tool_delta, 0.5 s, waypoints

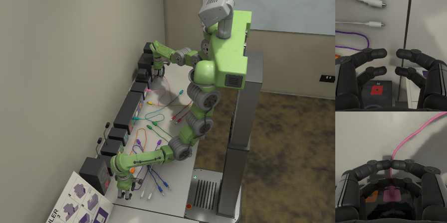R -110 1363 1790, 6 100 -2, -25 0 -97, 0, tips 19 -6 131, 18 7 132, -18 7 131, -18 -8 131. L -252 1323 785, 0 100 0, -23 0 -97, 14, tips 18 15 131, 18 -15 130, -18 -15 131, -18 15 131. Base. Camera 2249, -3 70 72, 100 4 0

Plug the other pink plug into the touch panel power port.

R486500494501499499500t500518486i500473478m500475481r500525481 L498500501500500500501t500500500i500499500m500500500r500501500
